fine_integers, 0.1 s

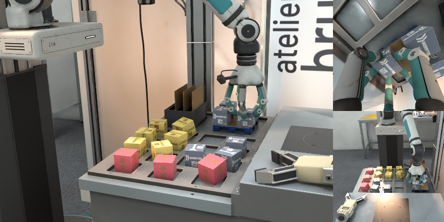R 648 258 67, 2 1 -100, -4 100 1, 53, tips 0 -34 147, 32 -10 146, 19 29 146, -20 28 146, -31 -10 147. Base. Camera 978 -974 446, -43 86 -28, 90 43 -4
64774,25827,6729,-694,31237,169,5258,0,-3410,14726,3167,-986,14642,1891,2855,14611,-1955,2846,14618,-3123,-959,14692,0,0,0

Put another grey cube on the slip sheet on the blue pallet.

64864,25814,7395,-698,31230,170,6320,0,-4110,14626,3867,-1286,14643,2390,3355,14611,-2455,3446,14618,-3923,-1259,14592,-1,-3,0
